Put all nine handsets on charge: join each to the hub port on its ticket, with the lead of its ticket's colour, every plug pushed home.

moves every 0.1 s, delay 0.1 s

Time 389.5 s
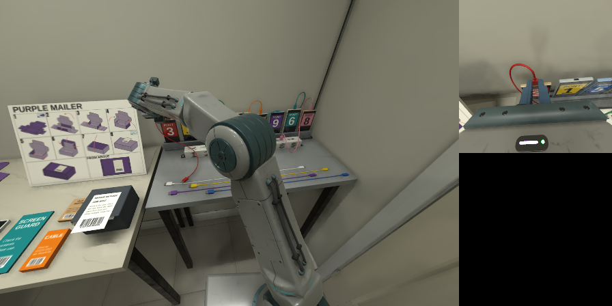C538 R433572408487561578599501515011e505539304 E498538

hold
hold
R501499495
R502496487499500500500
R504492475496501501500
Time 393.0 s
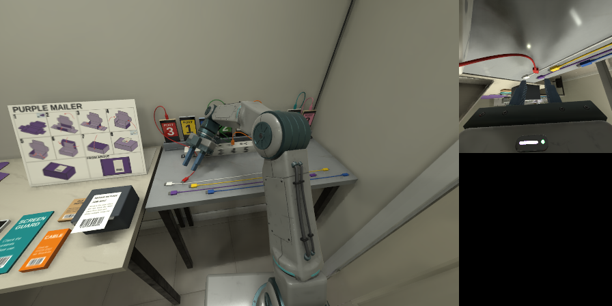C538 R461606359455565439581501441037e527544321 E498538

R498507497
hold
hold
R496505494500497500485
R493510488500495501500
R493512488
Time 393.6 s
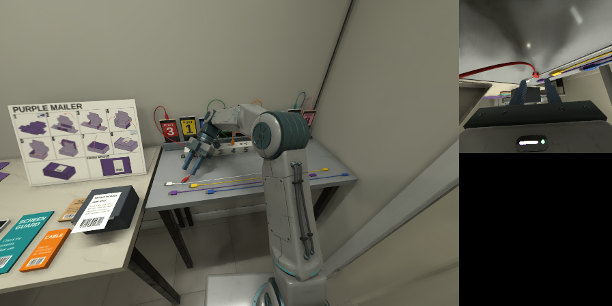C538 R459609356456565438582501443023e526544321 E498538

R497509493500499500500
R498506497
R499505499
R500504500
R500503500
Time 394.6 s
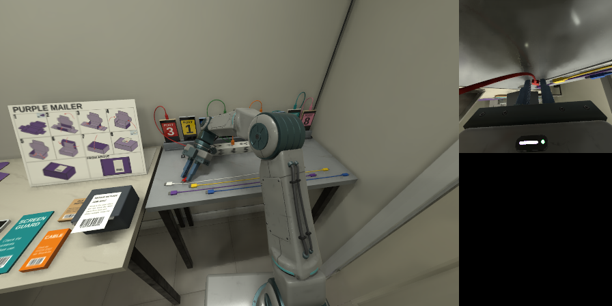C538 R457614354457565437583501444015e526545322 E498538

hold
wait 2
R501491500503499499500
R502483501506498499500
R504476502509496498500
R506476504511495498500
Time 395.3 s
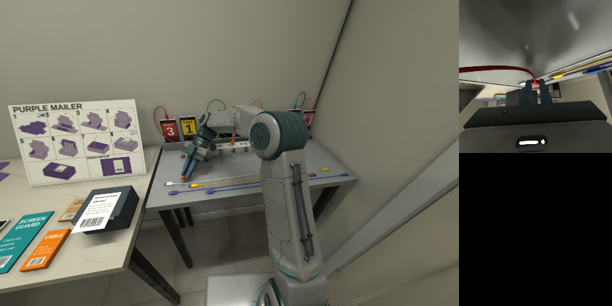C538 R458608354460570441585503447015e525542318 E498538

R509476505515495497500
R512478506517494496500
R514481508518493496500
R515485509518493496500
R516487509518494496500
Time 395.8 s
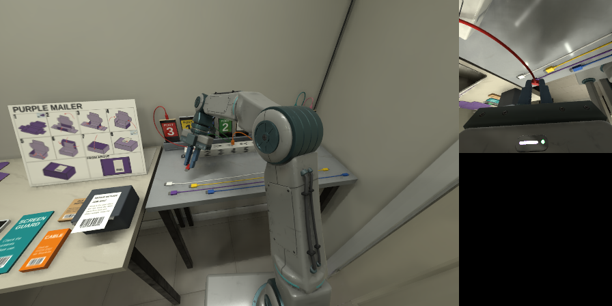C538 R464598358470586459590512458015e526535307 E498538

R516489509518494496500
R517492510518493496500
R517493510518493496500
R518494510519493496500
R518495510519493496500
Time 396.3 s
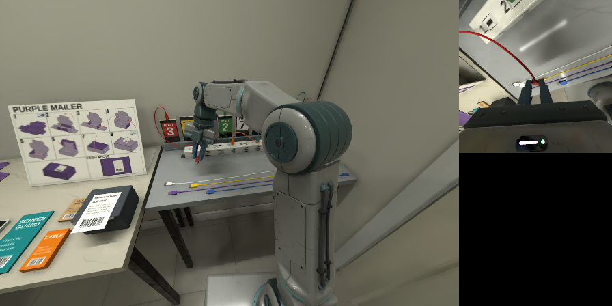C538 R473594362480597486595516474015e528530295 E498538

R518496510518493496500
R518496511518494496500
R518496511518494496500
R518496511519494496500
R517498512518493496500
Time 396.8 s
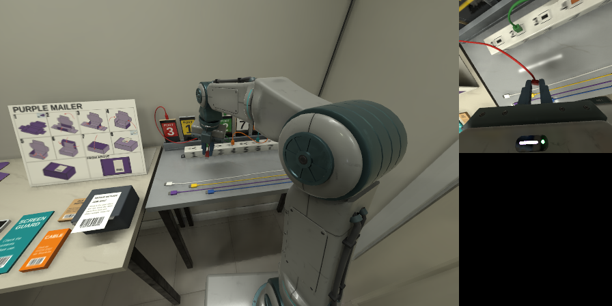C538 R482592368487598516598515490015e531526282 E498538

R517498512518493496500
R517498513518493496500
R517498513519494496500
R516500515519494496500
R514502518518494496500
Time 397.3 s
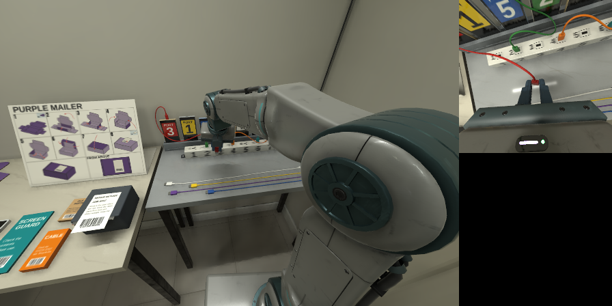C538 R491591375490589545600508505015e533524271 E498538

R509507525517494496500
R504512531515494497500
R499513535511496498500
R496511535507498499500
R495507529504499499500
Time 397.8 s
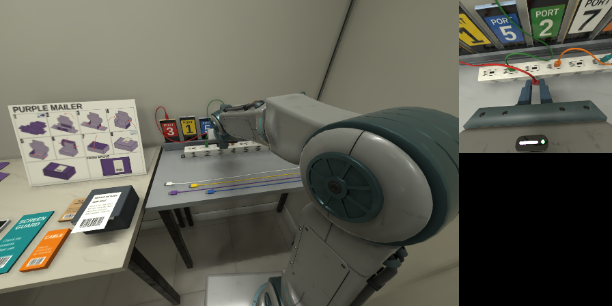C538 R492596390490577563599501515015e532525277 E498538

R496504522
R498500512
hold
hold
hold
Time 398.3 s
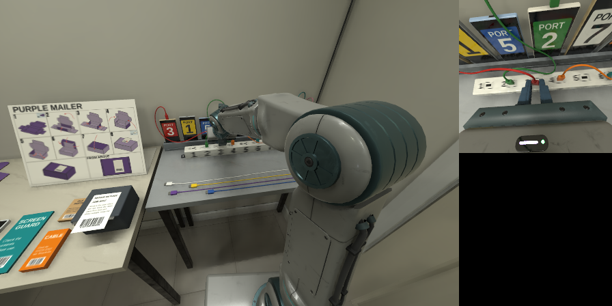C538 R491597396491576564599500515015e532526283 E498538

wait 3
R500501501
R499502502
R499503503
R499503503
R500503503
R499503503
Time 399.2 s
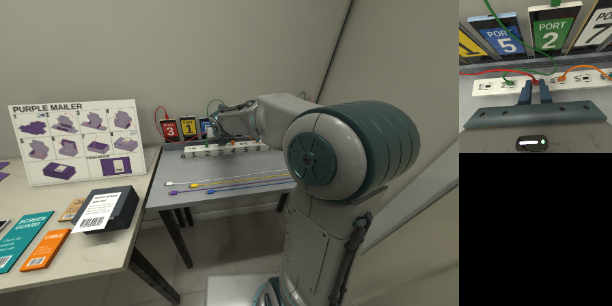C538 R491598397491576564599500515015e531526284 E498538

R499504503
R500505502
R500506501
R500506500
R500507500
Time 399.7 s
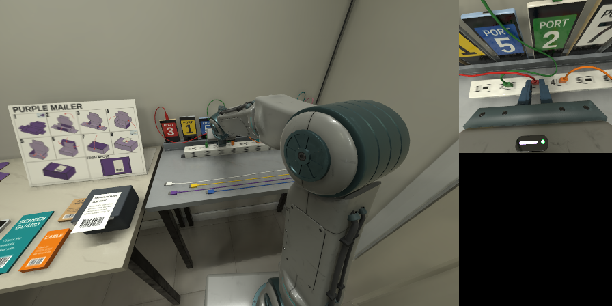C538 R491600398490576564599500515014e531526286 E498538

R500508501499500500500
R500510502498500500500
R500513502
R500515502497500500500
R500516502
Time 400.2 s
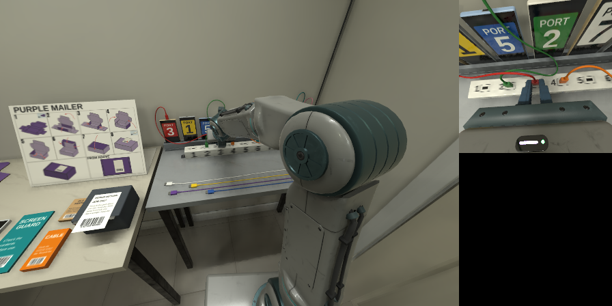C538 R491601399490576565599500515014e531527287 E498538

R500513502
R500515502497500499500
R500501501500500500500
hold
hold
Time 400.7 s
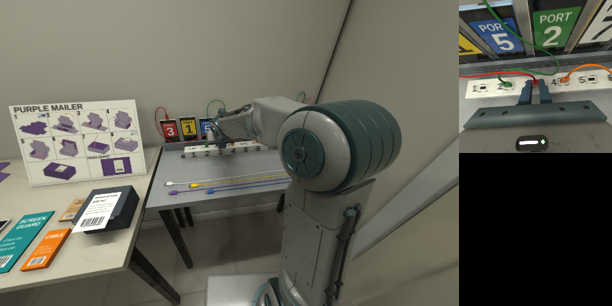C538 R491602398490576565599500515014e531527286 E498538

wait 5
R500501500
hold
hold
R500501500500500500517
hold
R500500500
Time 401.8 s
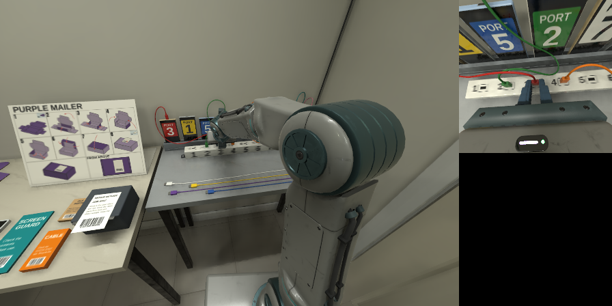C538 R491602398490576564599500515031e531527286 E498538

hold
R501497495499500500500
R502494488499499499500
R503489479498497497500
R504486473496494494500
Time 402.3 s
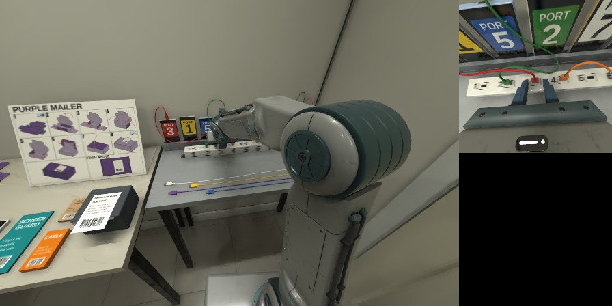C538 R491601395490576564599499516031e532526282 E498538

R505484471494491492500
R505483472493489490500
R507484475492488489500
R510486478491488488500
R515488482491487488500
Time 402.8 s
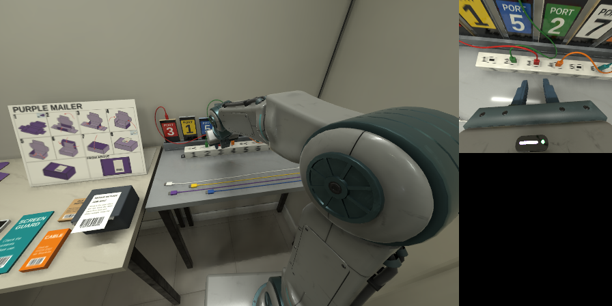C538 R494593381493584553593487534031e533524272 E498538

R520491485491487488500
R525493488491487488503
R529495491491488488500
R532496493491488488500
R534497493491487487500
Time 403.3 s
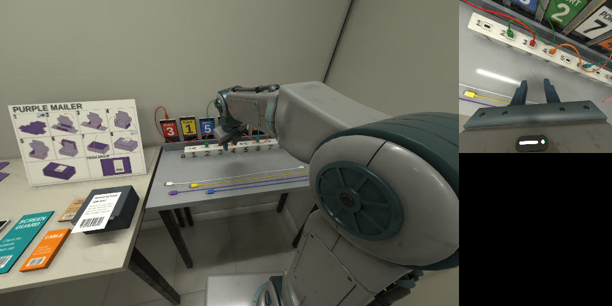C538 R506589374501592539579476556034e534524270 E498538

R535498494491487487500
R537499495491488488500
R539500496492488488500
R540500497492487488500
R541500497492487488500
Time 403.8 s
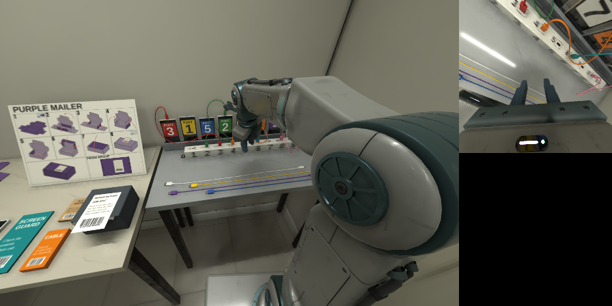C538 R524588371514596526558471576034e535524272 E498538

R542500498491488488500
R541501498491488487500
R541502498491487487500
R540503498492487488500
R539503498492487488500
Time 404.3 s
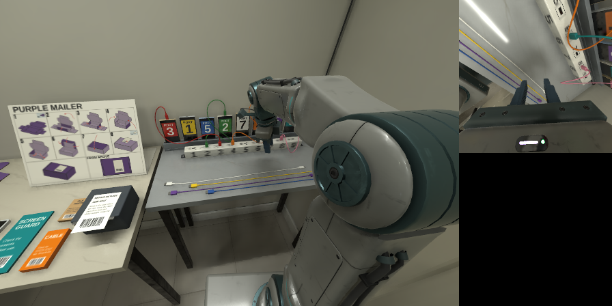C538 R545589370530594516533474591034e536524275 E498538

R538504498492488488500
R537505498491488488500
R535507498491487488500
R533510499492487487500
R528515500492487487500
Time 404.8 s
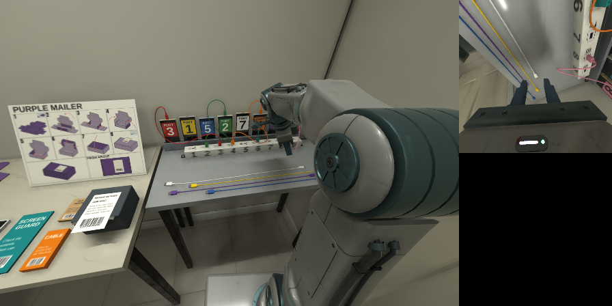C538 R564591369546588510507485599034e537525277 E498538

R521520500492488488500
R516526501493489490500
R513529501494491492500
R511529502496494494500
R509523502498497496500
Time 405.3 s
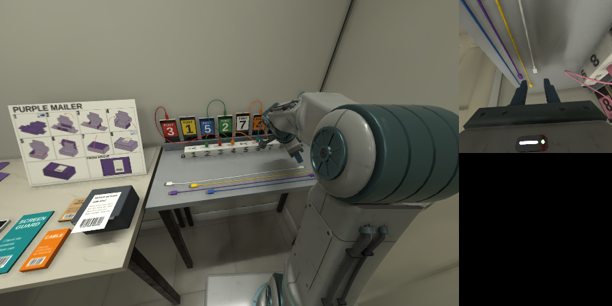C538 R573603369559580509487498599034e538526283 E498538

R506515501
R503507500500499500500
hold
R500499500500500500500
hold
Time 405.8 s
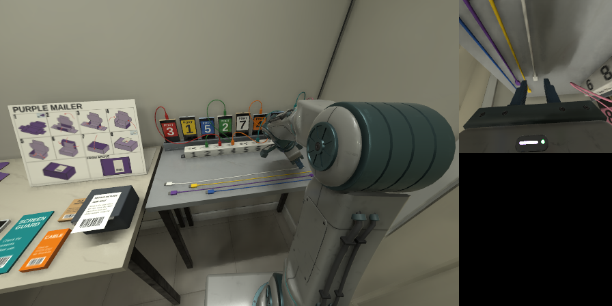C538 R575609370561579510485500599034e538526285 E498538

R500500500
R501501500500500500485
R508505501
R514508501500499500500
R514510501
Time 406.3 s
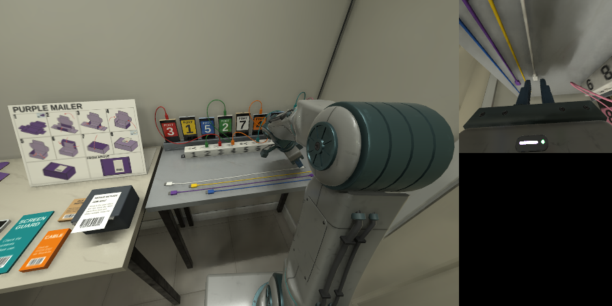C538 R577610370561579510485500599019e539526286 E498538

R508508501
R503507501
R501505500
R500504500
hold
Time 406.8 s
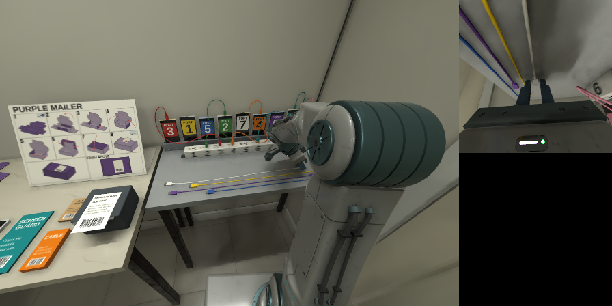C538 R580613370561579510484500599019e540527287 E498538

R500501500
hold
R500500500500500500481
hold
hold
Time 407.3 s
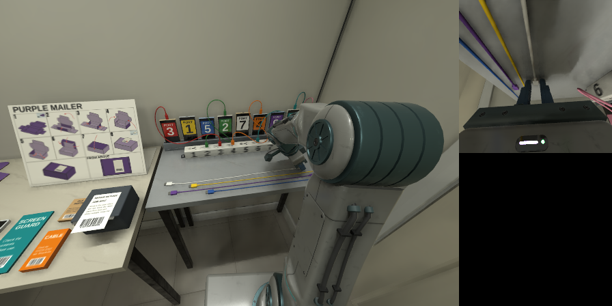C538 R580614370561579510484500599011e540527287 E498538

hold
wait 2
R500492500502502502500
R498484501503504504500
R496476502505506507500
R493474504506507508500
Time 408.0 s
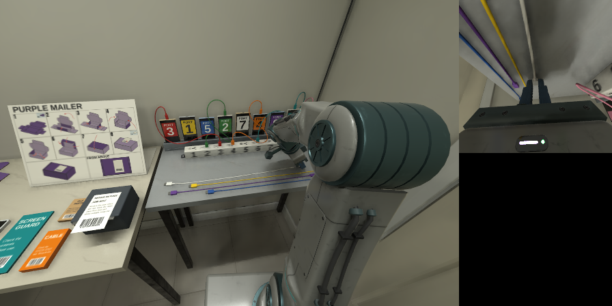C538 R580610371558581510488496599011e539526285 E498538

R489471505508509510500
R486470507508511512500
R484471508509511513500
R482473509509511513500
R480474509509511513500
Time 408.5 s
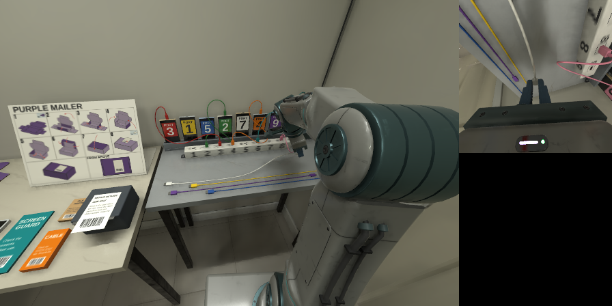C538 R573595374544589514507481598011e539525280 E498538

R480475510509512514500
R480477511510512514500
R479478511510511513500
R478479511509511513500
R478479511509511513500
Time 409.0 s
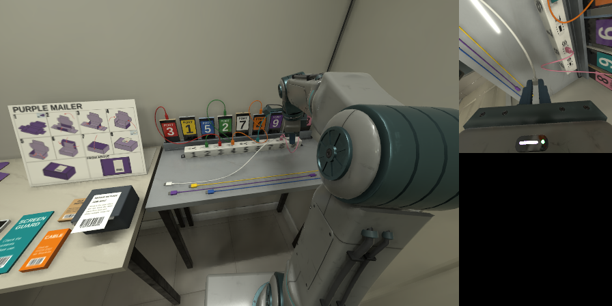C538 R563583379526594523532470590011e539525279 E498538

R478479511509511513500
R477480511510511513500
R477481511510511513500
R477481511509511513500
R477481512509511514500
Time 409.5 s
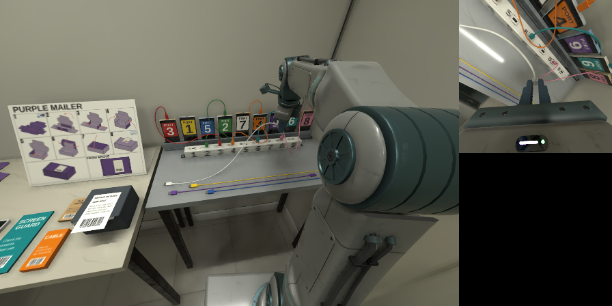C538 R552573385510593535556466576011e538525277 E498538

R477481512510511514500
R478482512510512513500
R477482512510511513500
R477484513509511513500
R477484512509511513500
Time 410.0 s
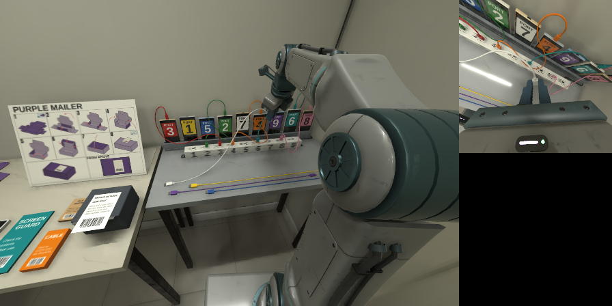C538 R540564391497587549577470557011e537524275 E498538

R477484513510511513500
R477485514510511513500
R478487514510511513500
R478489515509511513500
R479492517510511513500
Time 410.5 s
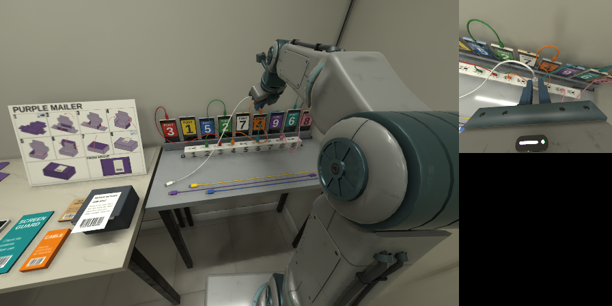C538 R528556398490576564591481536011e536524274 E498538

R480497520510511513500
R483510525509510512500
R488522530507509510500
R492526533505506507500
R494522531503504505500
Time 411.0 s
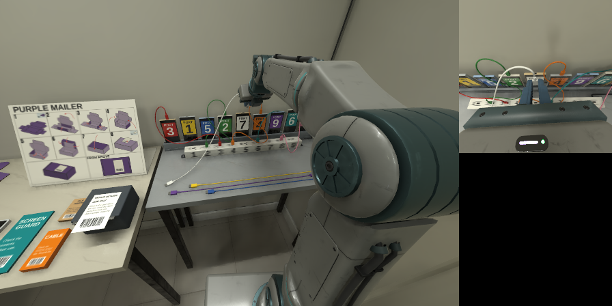C538 R520560410489563576598497517011e536525280 E498538

R496514526502502502500
R498509520
R499504510
R499501504
hold
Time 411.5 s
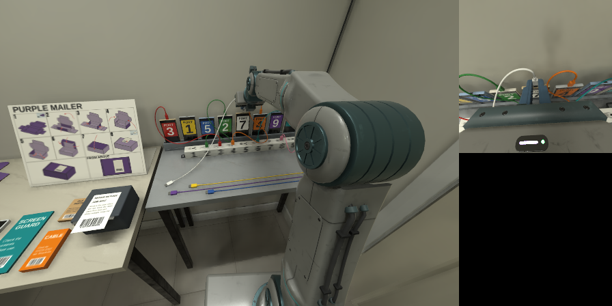C538 R519566420489561578599499515011e536527288 E498538

hold
hold
R500501499
R500503499500500501500
R500505499
R500506500
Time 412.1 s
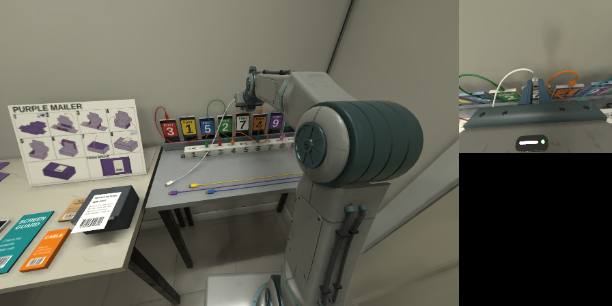C538 R519567420488561578599500515011e536527288 E498538

R500506500
R500506500
R500506500
R500507500
R500508501498500500500
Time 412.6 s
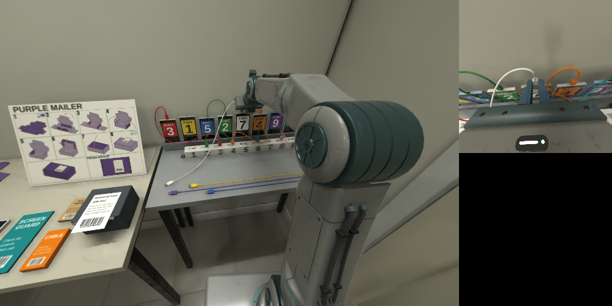C538 R518569421488560579599500515011e536527288 E498538

R500510501
R500512502
R500514502
R500516502496499500500
R500515502
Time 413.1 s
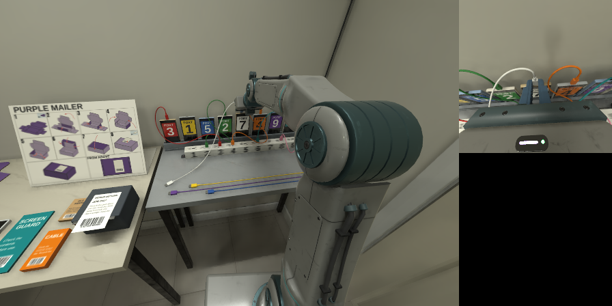C538 R518570421488560579599500515011e536527289 E498538

R500517503496500499500
R500501502500500500500
hold
hold
hold
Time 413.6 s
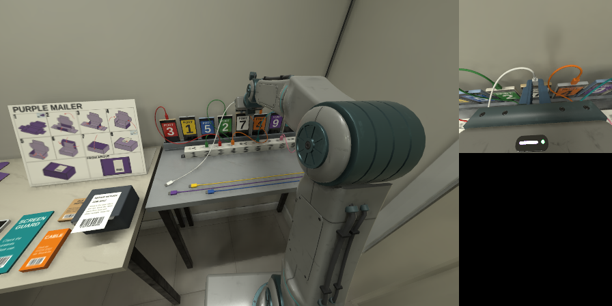C538 R518570421487560579599500516011e536527288 E498538

hold
hold
R500501500
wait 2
R500500500499500500517
hold
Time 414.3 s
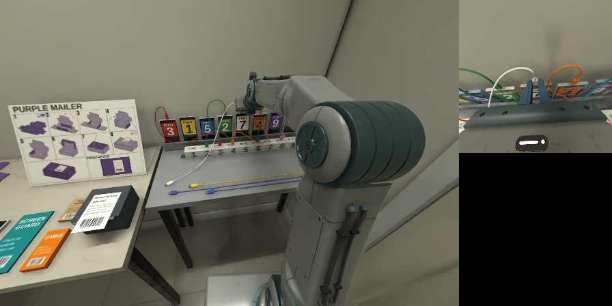C538 R518570421487560579599500516011e536527288 E498538

R500500500
hold
R501500498
R502497491
R503494482498501501500
R504491472495503502500
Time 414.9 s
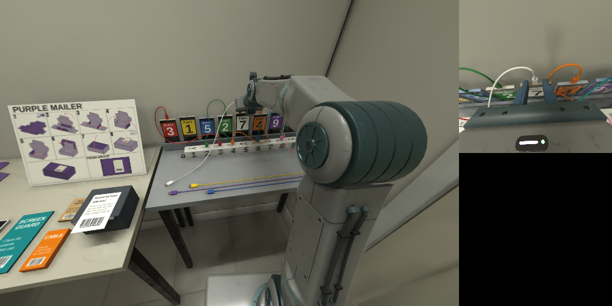C538 R519570418487561579599500516028e536526285 E498538

R506492464491504503500
R507492459487505505500
R507494457484506506500
R503497460482507506500
R498500463482507506500
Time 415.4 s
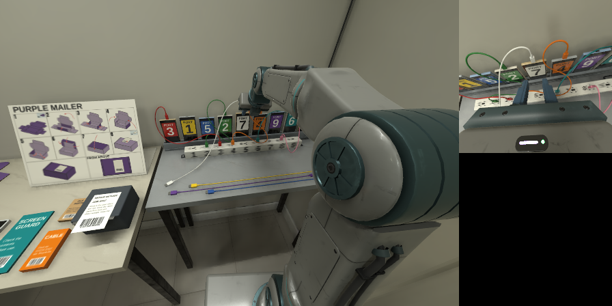C538 R522566399488574566599510506028e536524273 E498538

R491503468482508506500
R485504471482508506509
R478506475482507507500
R474508477482507507500
R471509479482507507500
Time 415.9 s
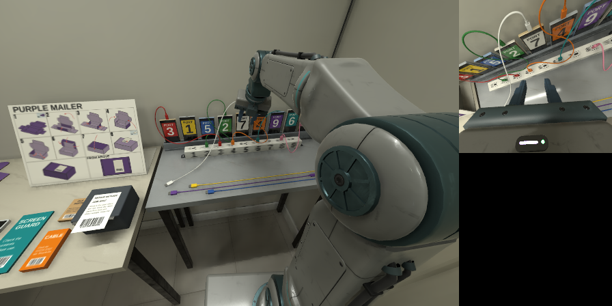C538 R515568384486589543597521488037e535524274 E498538

R468510480482507506500
R466511481482507506500
R464512482482507506500
R463511483483507507500
R462512484483507507500
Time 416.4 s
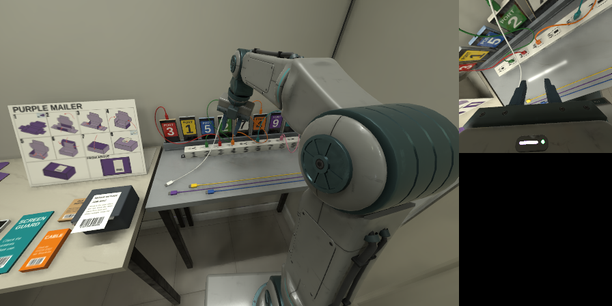C538 R498574375479596516592525469037e533526282 E498538

R461512484483507507500
R459513485482507507500
R460513485482507507500
R461514485483507507500
R462514485483507507500
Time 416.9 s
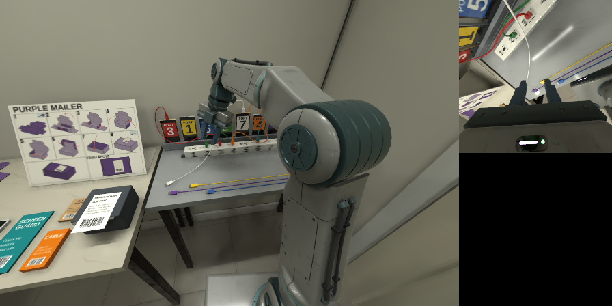C538 R478580367468594490583523450037e530529293 E498538

R462514485483508507500
R464515486483508506500
R465516486483507506500
R468518487482507507500
R471519488482507507500
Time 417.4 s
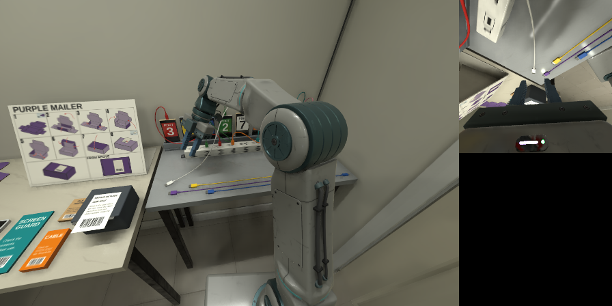C538 R459588360455584469574515434037e526533303 E498538

R478522489483507507500
R483526491484507507500
R488529492487506506500
R490530492490505504500
R492526492494503502500
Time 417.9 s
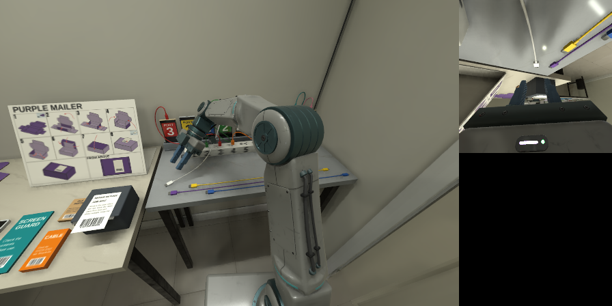C538 R449601355442567454564503424037e525537310 E498538

R494519495497502501500
R497510497
R499504499
hold
hold
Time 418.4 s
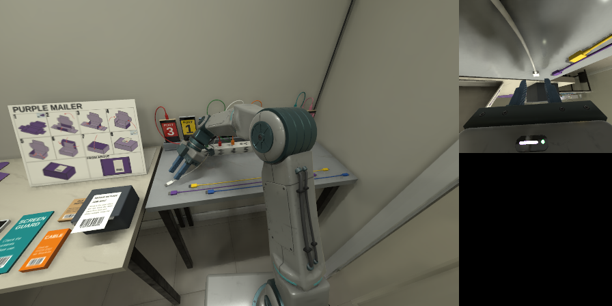C538 R447608353440565453562500422037e525538312 E498538

R495506494500497500485
R490511489500496500500
R490512489500496500500
R494508494
R498507498
R499506499
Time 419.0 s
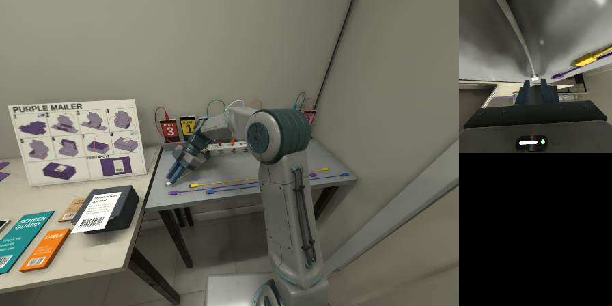C538 R443612350442565450566501425022e523539313 E498538

R500504500
R500502500
hold
hold
R500500500500500500478
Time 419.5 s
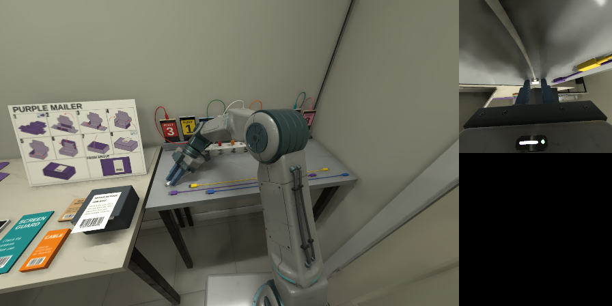C538 R443613349442565450566501425022e523540314 E498538

hold
hold
hold
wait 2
R502492501503499499500
R505484502505498498500
